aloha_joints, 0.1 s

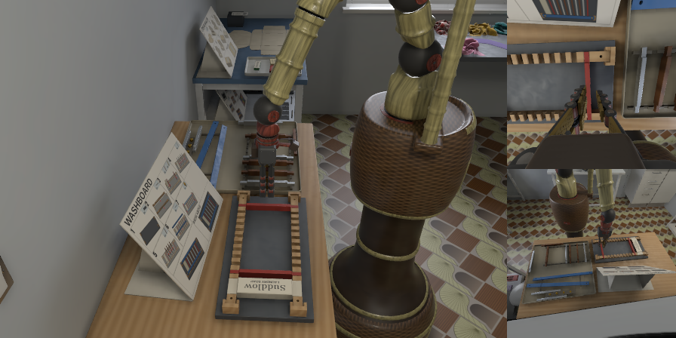R joints -41 25 34 96 2 25 25, 430 351 105, 0 1 -100, 25 -97 -1, 21. Torso joints 322. Base. Camera 154 1376 950, 24 -77 -59, -96 -29 -1
[-0.713, 0.431, 0.587, 1.670, 0.028, 0.442, 0.440, 0.16, 0.322, 0.000, 0.000, 0.000]

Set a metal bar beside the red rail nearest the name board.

[-0.597, 0.392, 0.615, 1.726, 0.006, 0.403, 0.342, 0.16, 0.322, 0.000, 0.000, 0.000]
